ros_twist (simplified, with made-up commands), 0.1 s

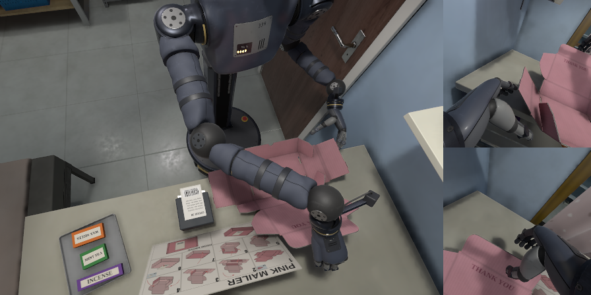R 737 -31 1070, -5 21 -98, 99 -9 -7, 53, tips 15 13 124, 21 81 125, 4 81 125, -12 82 122, -27 84 109. L 425 249 882, 37 -77 -52, -91 -41 -4, 96, tips 15 9 124, 21 -102 125, 4 -102 125, -12 -102 122, -28 -102 104. Base. Camera 634 -320 1739, -35 17 -92, 36 93 4

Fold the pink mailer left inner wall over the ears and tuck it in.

right_twist: {linear: {x: -0.007, y: -0.019, z: -0.038}, angular: {x: 0.03, y: 0.08, z: 0.00}}
right_gripper: {position: 0.048}
right_thumb: {thumb_x: 0.000, thumb_y: 0.000, thumb_z: 0.000}
right_index: {index_x: 0.000, index_y: 0.000, index_z: 0.000}
right_middle: {middle_x: 0.000, middle_y: 0.000, middle_z: 0.000}
right_ring: {ring_x: 0.000, ring_y: 0.000, ring_z: 0.000}
right_little: {little_x: 0.000, little_y: 0.000, little_z: 0.000}
left_twist: {linear: {x: 0.000, y: 0.000, z: 0.000}, angular: {x: 0.00, y: 0.00, z: 0.00}}
left_gripper: {position: 0.096}
left_thumb: {thumb_x: 0.000, thumb_y: 0.000, thumb_z: 0.000}
left_index: {index_x: 0.000, index_y: 0.000, index_z: 0.000}
left_middle: {middle_x: 0.000, middle_y: 0.000, middle_z: 0.000}
left_ring: {ring_x: 0.000, ring_y: 0.000, ring_z: 0.000}
left_little: {little_x: 0.000, little_y: 0.000, little_z: 0.000}
cmd_vel: {linear: {x: 0.000, y: 0.000}, angular: {z: 0.00}}
